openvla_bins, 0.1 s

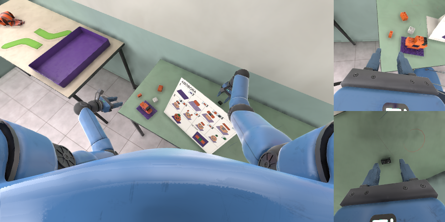R 394 -93 952, -13 48 87, -61 -73 31, 55. L -320 -62 874, 52 -23 82, 72 63 -29, 46. Base. Camera 891, 0 -41 -91

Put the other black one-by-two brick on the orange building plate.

130 130 128 128 128 128 150 128 128 128 128 128 128 126 128 128 128
